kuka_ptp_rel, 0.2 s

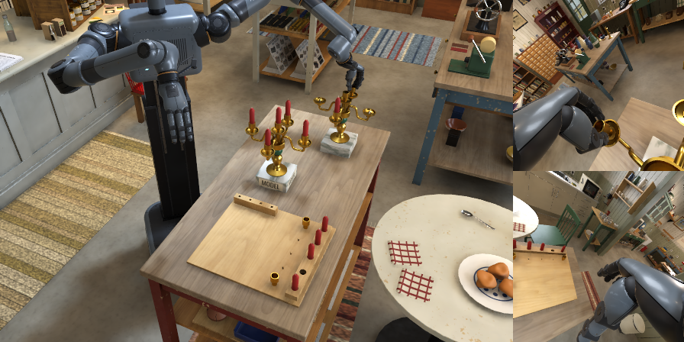R joints 79 45 -47 90 -123 91 -127, 607 -25 423, 0 0 -100, 100 0 0, 96, tips 17 -13 122, 29 106 123, 6 107 125, -18 107 121. L joints 43 125 -87 84 -93 55 -85, 256 753 249, 2 -1 -100, 37 -93 2, 21, tips 16 -27 124, 25 -64 125, 6 -65 124, -13 -41 61. Torso joints 797. Base. Camera 1791 -164 1205, -74 23 -63, 30 95 0

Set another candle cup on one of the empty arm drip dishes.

R: PTP_REL {A1 0.00, A2 -0.07, A3 -0.03, A4 -0.16, A5 -0.02, A6 -0.06, A7 -0.08}
L: PTP_REL {A1 0.01, A2 -0.11, A3 0.04, A4 -0.09, A5 -0.04, A6 0.08, A7 0.01}
L: GRIP(5.4)
L: SET_thumb({thumb_x -0.1, thumb_y 4.3, thumb_z 0.9})
L: SET_index({index_x 0.0, index_y -2.8, index_z 0.8})
L: SET_ring({ring_x 0.2, ring_y -1.1, ring_z -6.7})
